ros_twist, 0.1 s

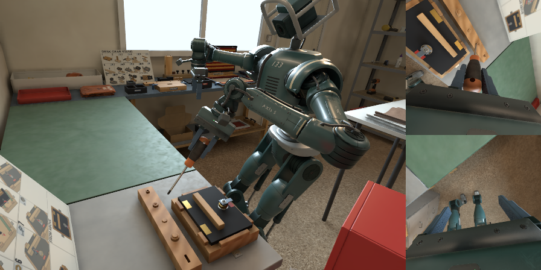R 388 -151 1054, 0 0 -100, 0 -100 0, 110. L 463 323 1015, 48 3 -88, 78 -48 41, 33. Base. Camera 600 962 1376, -20 -88 -43, -98 19 7

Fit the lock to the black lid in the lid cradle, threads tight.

right_twist: {linear: {x: 0.000, y: 0.000, z: 0.000}, angular: {x: 0.00, y: 0.00, z: 0.00}}
right_gripper: {position: 0.110}
left_twist: {linear: {x: 0.007, y: -0.149, z: -0.140}, angular: {x: 0.99, y: -0.69, z: -0.56}}
left_gripper: {position: 0.000}
cmd_vel: {linear: {x: 0.000, y: 0.000}, angular: {z: 0.00}}
